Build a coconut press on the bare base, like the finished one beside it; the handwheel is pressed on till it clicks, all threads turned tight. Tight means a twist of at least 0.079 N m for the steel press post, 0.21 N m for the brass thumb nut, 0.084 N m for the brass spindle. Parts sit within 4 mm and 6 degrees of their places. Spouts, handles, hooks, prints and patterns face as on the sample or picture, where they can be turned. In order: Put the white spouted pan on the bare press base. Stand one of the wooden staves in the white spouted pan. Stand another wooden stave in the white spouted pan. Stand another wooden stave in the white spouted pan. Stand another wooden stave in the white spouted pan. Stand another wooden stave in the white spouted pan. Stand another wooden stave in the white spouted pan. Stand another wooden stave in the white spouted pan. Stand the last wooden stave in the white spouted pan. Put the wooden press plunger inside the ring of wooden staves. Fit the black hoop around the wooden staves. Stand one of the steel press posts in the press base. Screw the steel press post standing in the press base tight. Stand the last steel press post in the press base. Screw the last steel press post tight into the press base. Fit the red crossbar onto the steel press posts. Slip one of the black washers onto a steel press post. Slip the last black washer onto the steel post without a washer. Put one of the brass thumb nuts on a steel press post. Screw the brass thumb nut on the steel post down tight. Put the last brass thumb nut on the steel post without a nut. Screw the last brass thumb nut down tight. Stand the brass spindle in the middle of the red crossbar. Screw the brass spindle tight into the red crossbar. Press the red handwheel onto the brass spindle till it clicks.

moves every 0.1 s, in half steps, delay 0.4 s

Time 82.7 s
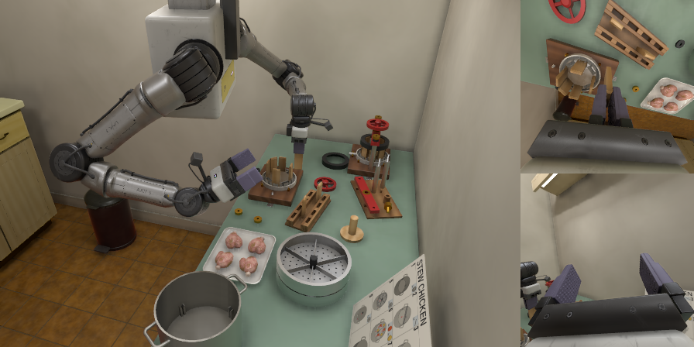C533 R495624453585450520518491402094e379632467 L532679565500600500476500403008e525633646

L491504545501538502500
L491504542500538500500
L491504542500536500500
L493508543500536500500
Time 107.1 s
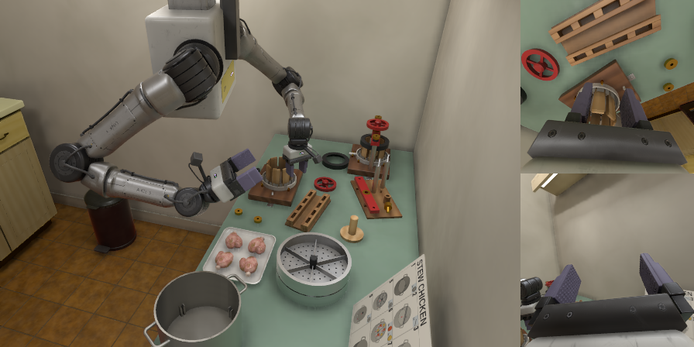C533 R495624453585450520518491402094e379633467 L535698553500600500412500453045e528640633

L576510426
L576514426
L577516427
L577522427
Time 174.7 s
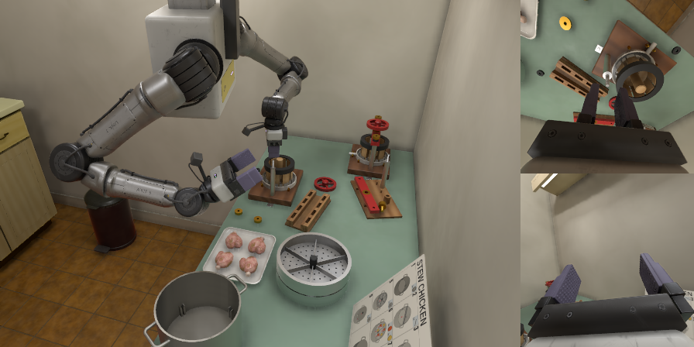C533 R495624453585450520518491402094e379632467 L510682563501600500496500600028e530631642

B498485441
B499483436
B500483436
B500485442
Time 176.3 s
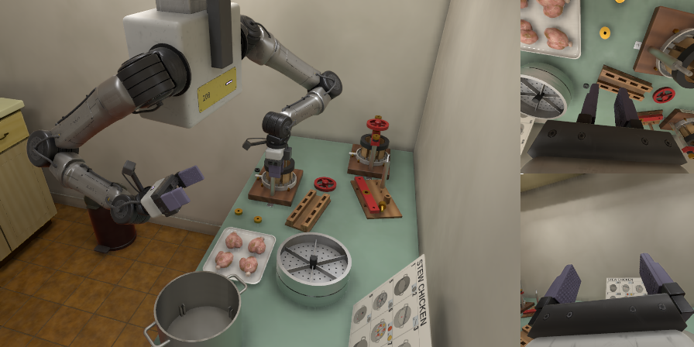C533 R461624431586450490483491402094e356632484 L511682530500600500530500595028e557631597

L585498540500470500500
L592498545500466500500
L595498545500466500500
L593498543500468500500
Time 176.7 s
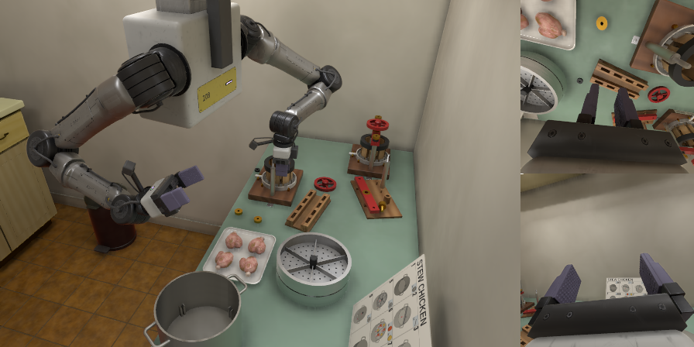C533 R461624431586450490483491402094e356632484 L521683534500600500519500598033e557625607

L592496542500468500500
L592498542500468500500
L593498543500466500500
L593498543500466500500
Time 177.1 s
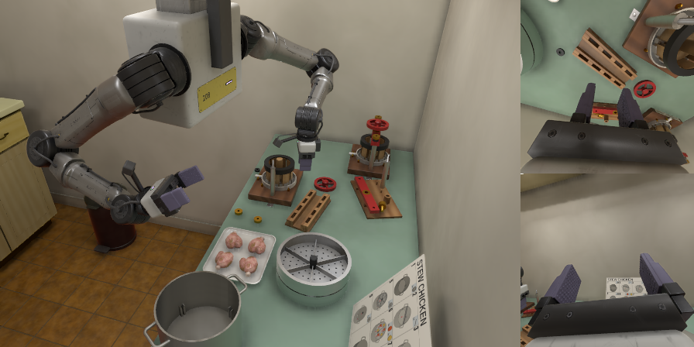C533 R461624431586451490484491402094e356632484 L542682544500600500494500600038e555615621

L592498545502468499500
L591500543502468499500
L591502543499468498500
L593502543499468498500
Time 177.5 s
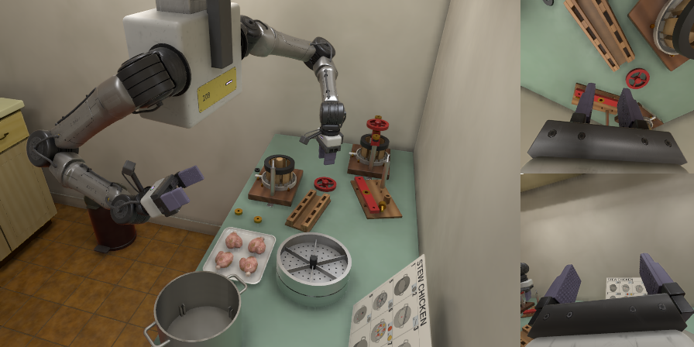C533 R461624431586451490484491402094e356632484 L562682553500600500468500595038e553607630

L593502543500468500500
L592502542500468500500
L592504542502468499500
L591508543502468499500e515500481
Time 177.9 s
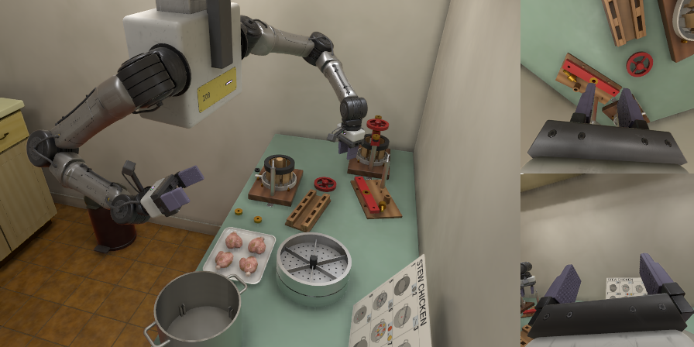C533 R461624431586451490483491402094e356632484 L582682563500600500446500584038e552604632

L589512542500468500500e519500476
L591516543500468500500e519510467
L586522541502468499500
L567532532502476499500
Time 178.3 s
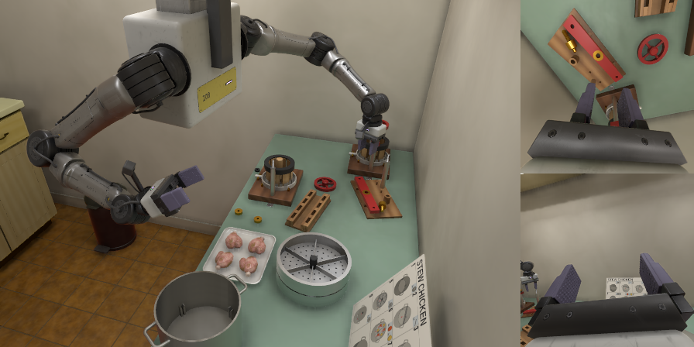C533 R461625431586450490483491402094e356633484 L603683572500600500427500569038e554604629

L544536520500484500500
L522524510
L507508502500498497500
L500502500
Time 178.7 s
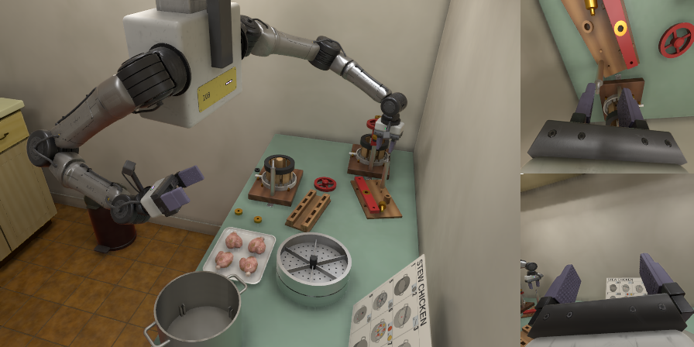C533 R461625431586450490483491402094e356632484 L621688581499600500414499551038e559608621

hold
hold
hold
L502516499
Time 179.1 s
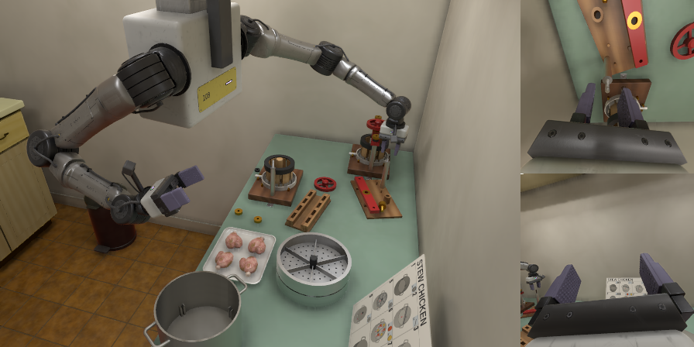C533 R461624431586450490483491402094e356632484 L624691582500600500412500547038e559610619

L502532499501500502500
L499540498
L500542500
L501540502
L500538500
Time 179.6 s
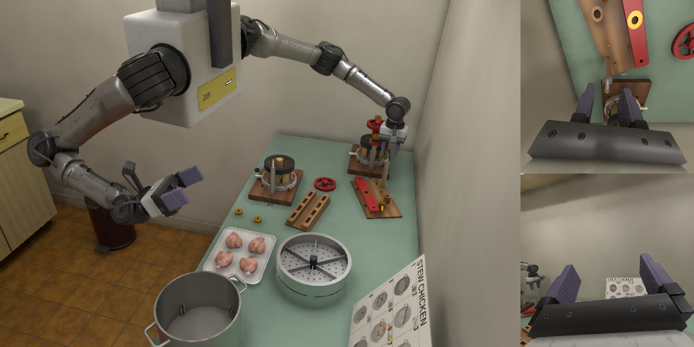C533 R461625431586450490483491402094e356632484 L624693582500600500412500547038e560612617

L498532501
L500524500
L500512500
L500504500
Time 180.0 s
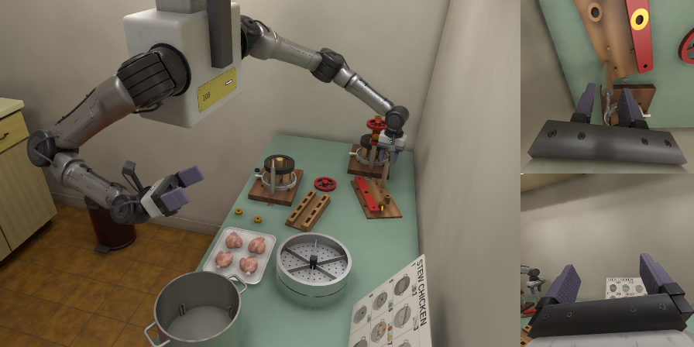C533 R461624431586450490483491402094e356632484 L624702582500600500412499547038e560617612

hold
L500500500500500500463
hold
hold
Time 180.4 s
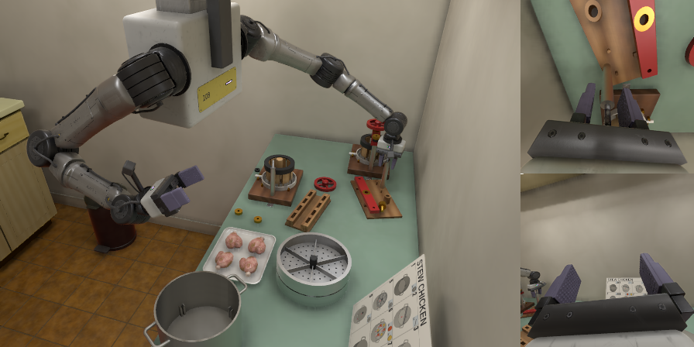C533 R461624431586450490483491402094e356632484 L624707582500600500412499547038e559619610

hold
hold
hold
hold
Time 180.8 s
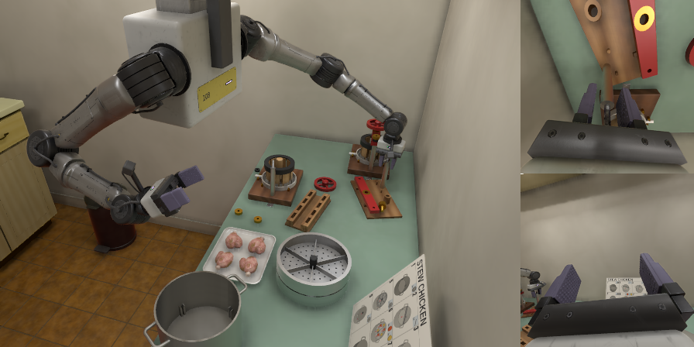C533 R461624431586450490483491402094e356632484 L624707582500600500412499547025e559619610

hold
L500476500
L493454501500498500500
L467442510499486498500
L433444521500474500500e471450589
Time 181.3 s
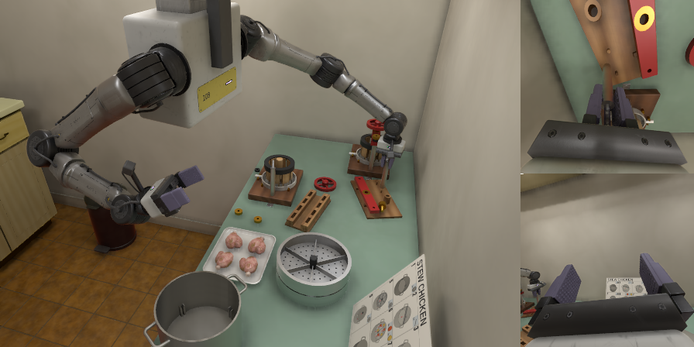C533 R461624431586450490483491402094e356632484 L624707582500600500412500547019e559619610

L412458527500468500500e461450589
L405470525498464501500e456458581
L400480526498462501500e454462572
L402486527501464502500
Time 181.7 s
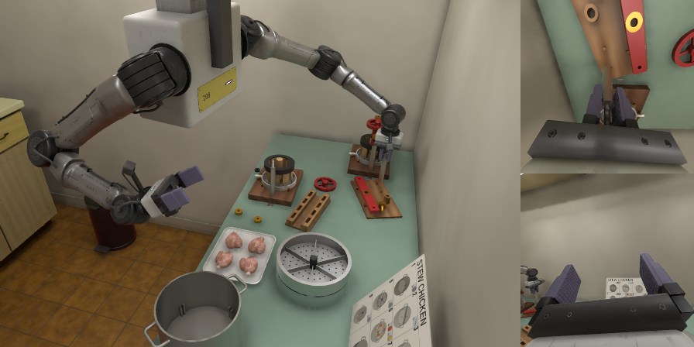C533 R461625431586451490484491402094e356632484 L616696584500600501408500538019e556611623

L402488527500464500500
L400490526498462501500
L402492527498462501500
L403494526500464500500
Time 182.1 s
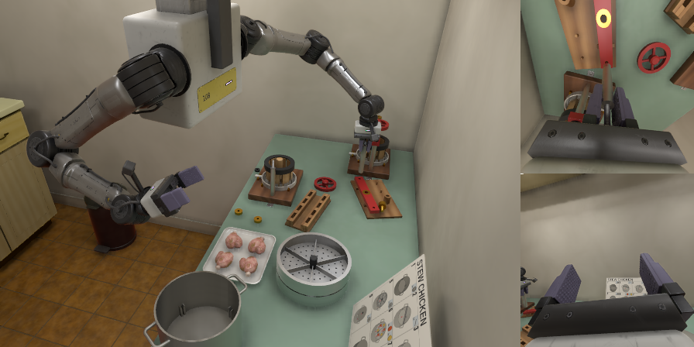C533 R461624431586451490484491402094e356633484 L595691590500600501401500512019e546602639

L403496526501464502500
L403498526500464503500
L405500527498464501500
L405502527500464500500
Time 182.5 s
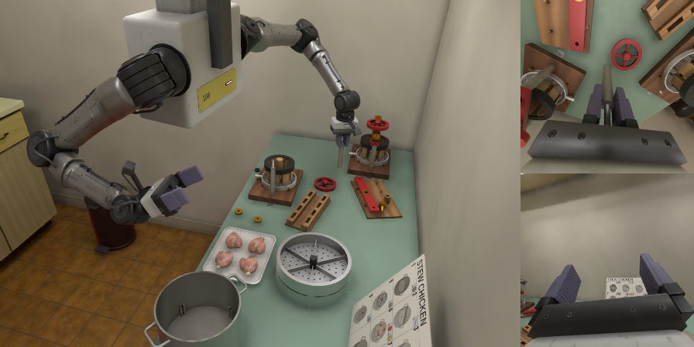C533 R461624431586450490484491402094e356633484 L574689596501600500401501484019e536594650

L402504527500462500500
L402506524500462500500
L403510526501464502500
L406514526501466502500
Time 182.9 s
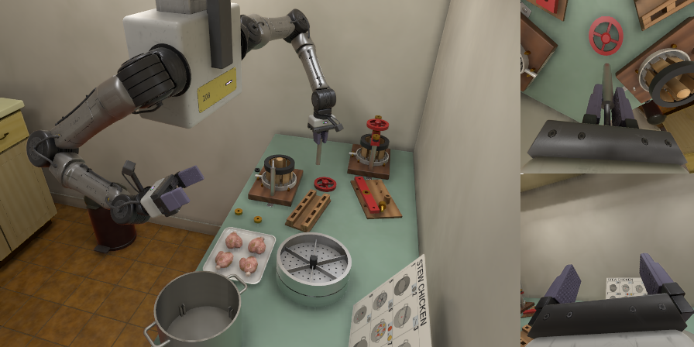C533 R461624431586450490483491402094e356633484 L552689602500600500409500458019e528587656

L423522522498470501500
L445528516498478501500
L471518507500488500500
L490504501
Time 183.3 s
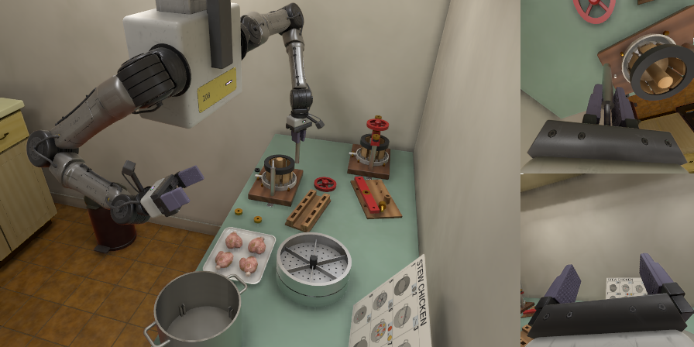C533 R461624431586450490483491402094e356633484 L531692607500600501424501435019e524582658

hold
L501498502
hold
hold
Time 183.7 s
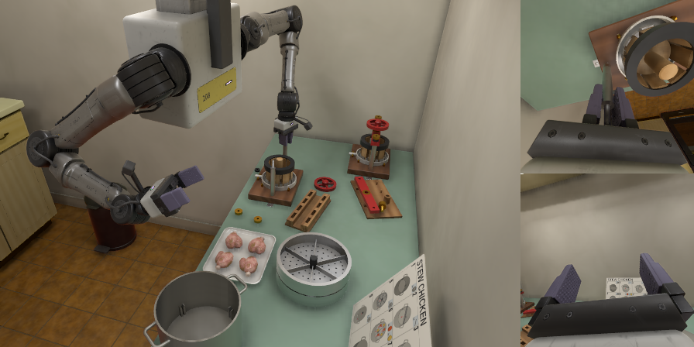C533 R461624431586450490483491402094e356633484 L523696609500600500432500427019e524584658

L500502500
L502506499
L502508499
L501510502
L501510502
L500510500
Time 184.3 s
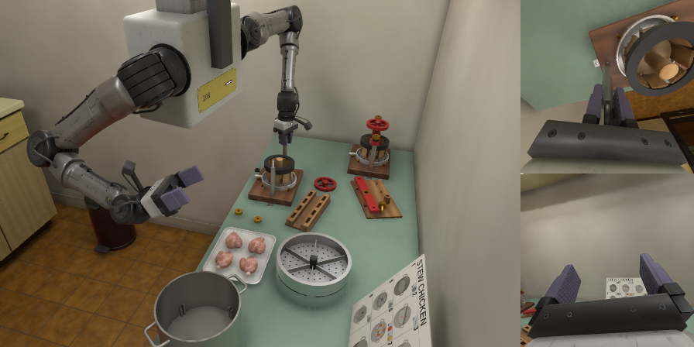C533 R461624431586450490483491402094e356633484 L523696609500600500432500427019e524585658

L499510498
L500510500
L501508502
L501508502
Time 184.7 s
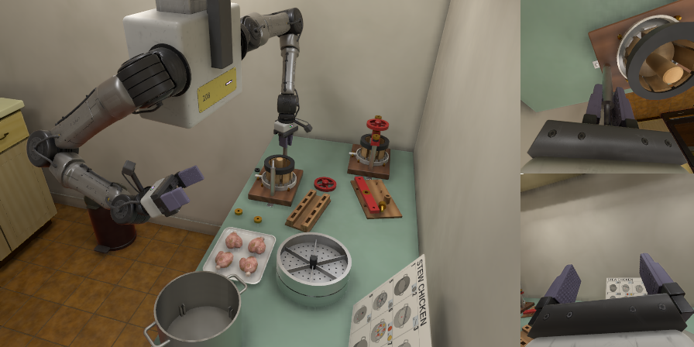C533 R461624431586450490483491402094e356633484 L524699609500600500432500427019e525587658

L502510499
L500498500
hold
hold
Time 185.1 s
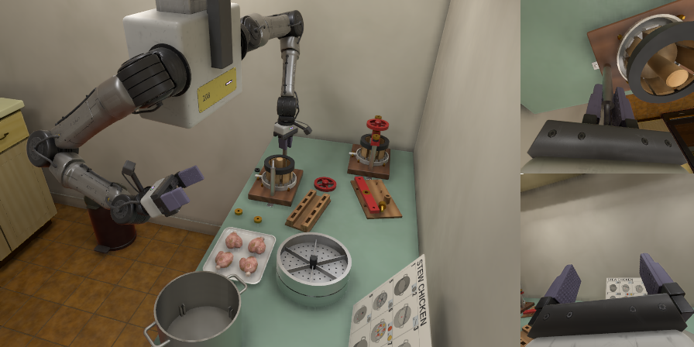C533 R461624431586450490483491402094e356632484 L523701609500600500432500427019e526588657

hold
hold
hold
L502498499500544500500
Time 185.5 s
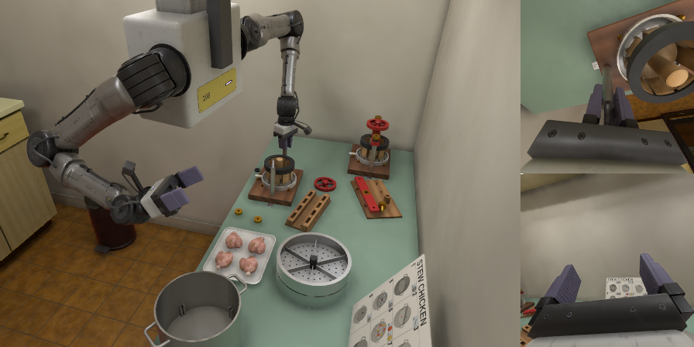C533 R461625431586450490483491402094e356633484 L523701609500600500432500427019e526588657

L502498499500586500500
L502498499500602500500
L502498499500602500500
L503498500500602500500
L503498500500602500500
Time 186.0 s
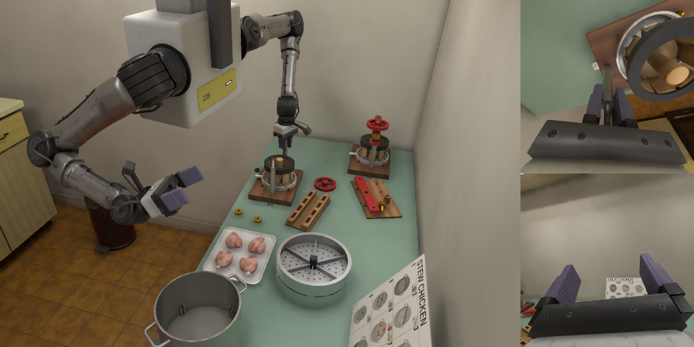C533 R461624431586451490483491402094e356633484 L523701609500600500417500445019e526588657

L503498500500604500500
L503498500500604500500
L503498500500602500500
L503500500500602500500
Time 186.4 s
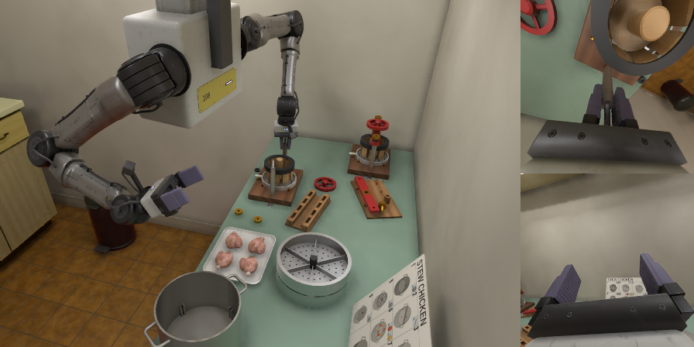C533 R460624431586451490483491402094e356633484 L523701609500600500402500518019e526588657

L503500500500602500500
L503500500500602500500
L503500500500602500500
L503500500500604500500
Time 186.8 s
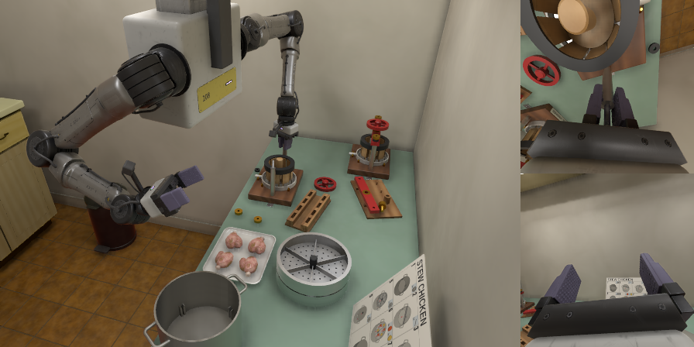C533 R460624431586451490483491402094e356633484 L523701609500600500443500582019e526588657

L503500500500602500500
L503500500500602500500
L502500499500604500500
L502500499500596500510
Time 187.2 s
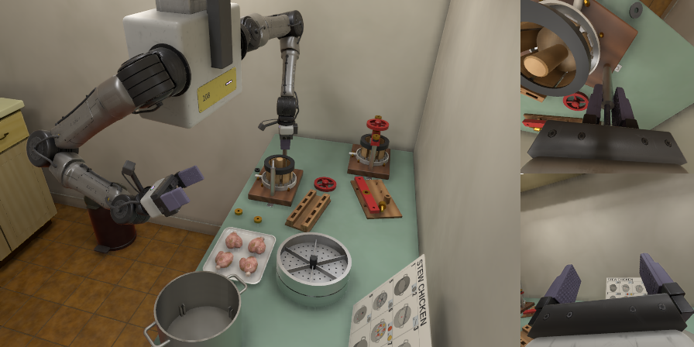C533 R461625431586451490483491402094e356633484 L523701609500600500517500599019e525588657

L502500499500562500509
L502500499500528500500
hold
hold
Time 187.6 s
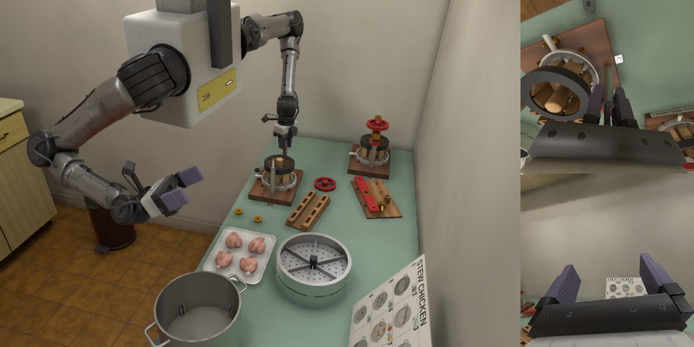C533 R461625431586450490483491402094e356633484 L523701610500600500581500558019e525588657

hold
hold
hold
hold
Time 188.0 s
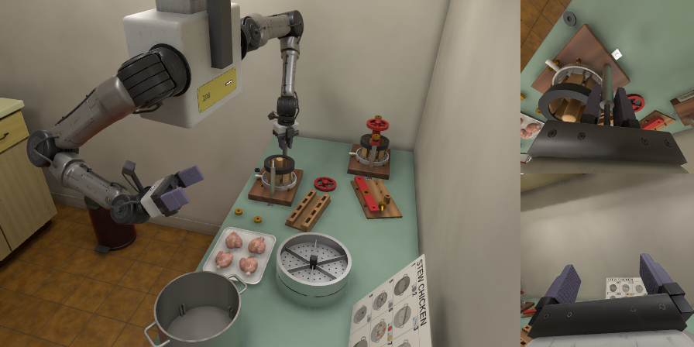C533 R461624431586450490483491402094e356633484 L524701609500600500592500540028e526588657

hold
L501500502500494500500
L501500502500456500500
L498500501500416500500
L498500501500400500500
L500500500500396500500
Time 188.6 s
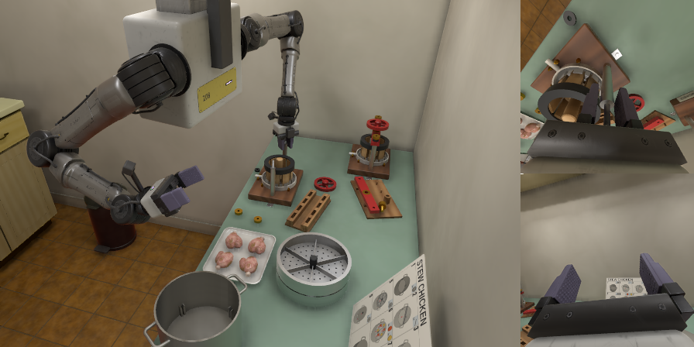C533 R461624431586450490483491402094e356633484 L524701609500600500591500542028e526588657

L500500500500396500500
L500500500500396500500
L500500500500396500500
L500500500500396500500
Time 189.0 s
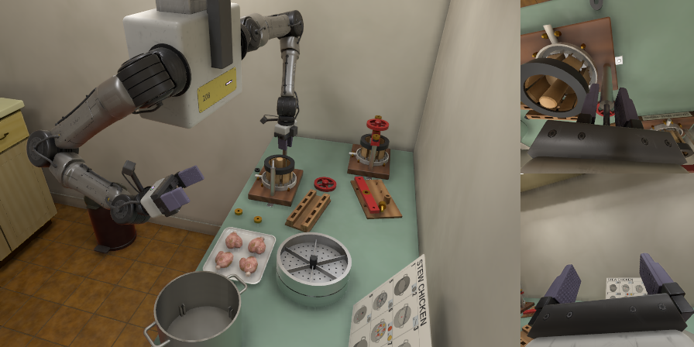C533 R461624431586450490483491402094e356633484 L524701610500600500542500591028e525588657

L500500500500396500500
L500500500500396500500
L500500500500394500500
L500500500500396500500
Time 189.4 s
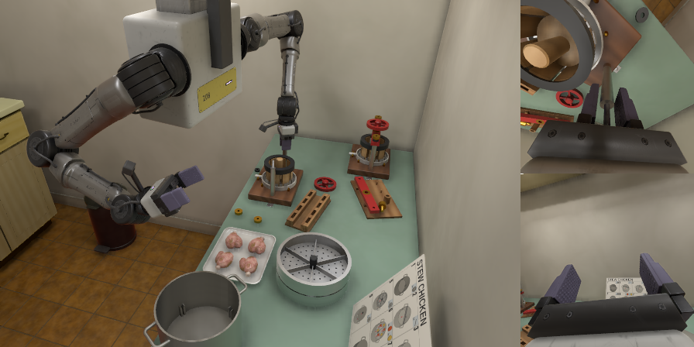C533 R461624431586450490483491402094e356633484 L523701610500600500465500594028e525588657

L500500500500396500500
L500500500500396500500
L499500498500396500500
L499500498500394500500
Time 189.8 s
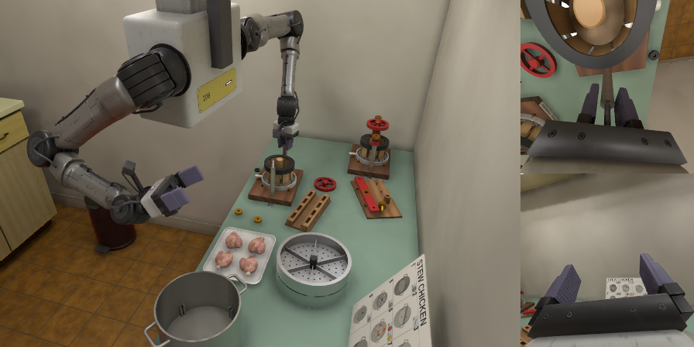C533 R461624431586450490483491402094e356633484 L524701610500600500409500541028e525588657

L500500500500396500500
L501500502500396500500
L500500500500394500500
L500500500500396500500
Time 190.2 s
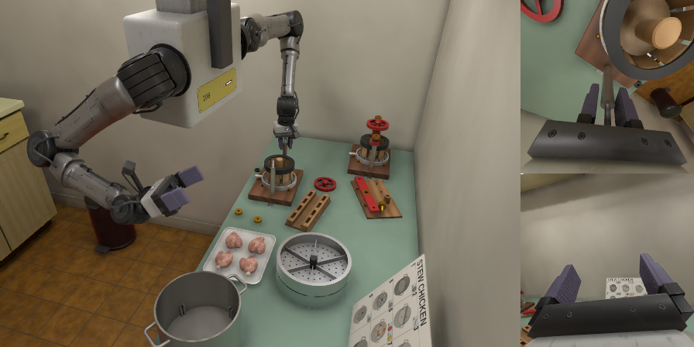C533 R461624431586450490483491402094e356633484 L523701609500600500407500464028e525588657

L500500500500396500500
L500500500500396500500
L500500500500396500500
L500500500500396500500
